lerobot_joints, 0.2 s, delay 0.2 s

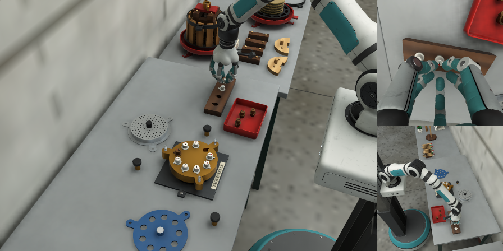R joints 33 55 83 1 42 -83, 574 -332 86, 0 1 -100, 64 77 1, 24, tips 0 -20 146, 19 -6 146, 12 16 146, -12 16 146, -19 -6 146. Torso joints 833. Base. Camera 230 870 1010, 27 -67 -69, -92 -39 2
{"j1.pos": 33.1, "j2.pos": 54.7, "j3.pos": 83.1, "j4.pos": 0.6, "j5.pos": 42.4, "j6.pos": -83.5, "grip.pos": 15, "thumb_x.pos": 0.0, "thumb_y.pos": -19.7, "thumb_z.pos": 146.3, "index_x.pos": 18.8, "index_y.pos": -6.2, "index_z.pos": 146.1, "middle_x.pos": 11.7, "middle_y.pos": 16.1, "middle_z.pos": 146.0, "ring_x.pos": -11.9, "ring_y.pos": 16.2, "ring_z.pos": 146.2, "little_x.pos": -18.9, "little_y.pos": -6.3, "little_z.pos": 146.4, "t1.pos": 833.0, "forward.pos": 0.0, "left.pos": 0.0, "turn_left.pos": 0.0}

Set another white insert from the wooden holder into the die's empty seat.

{"j1.pos": 32.9, "j2.pos": 55.1, "j3.pos": 82.8, "j4.pos": 0.0, "j5.pos": 42.0, "j6.pos": -82.7, "grip.pos": 15, "thumb_x.pos": 0.0, "thumb_y.pos": -19.3, "thumb_z.pos": 146.2, "index_x.pos": 18.2, "index_y.pos": -5.7, "index_z.pos": 146.0, "middle_x.pos": 11.6, "middle_y.pos": 16.6, "middle_z.pos": 145.9, "ring_x.pos": -11.9, "ring_y.pos": 16.0, "ring_z.pos": 146.2, "little_x.pos": -19.3, "little_y.pos": -6.6, "little_z.pos": 146.4, "t1.pos": 833.0, "forward.pos": -0.1, "left.pos": 0.0, "turn_left.pos": 0.0}
